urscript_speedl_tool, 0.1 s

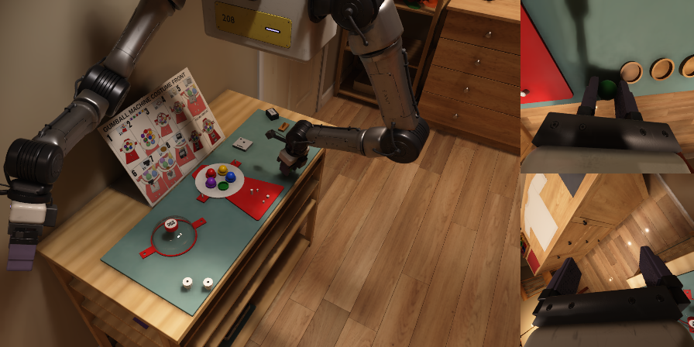R -440 627 443, -22 78 -59, -49 44 76, 94. L 99 954 1028, -16 97 19, 72 -2 69, 29. Base. Camera 999, 0 69 72, 100 0 0

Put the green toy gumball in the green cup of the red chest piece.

speedl(in_tool([0.000, 0.000, 0.000, 0.00, 0.00, 0.00]), a=5) # right
rq_move(0) # right
speedl(in_tool([0.135, -0.162, -0.087, 0.08, 0.05, -1.00]), a=5) # left
rq_move(189) # left
set_base([0.000, 0.000, 0.00])
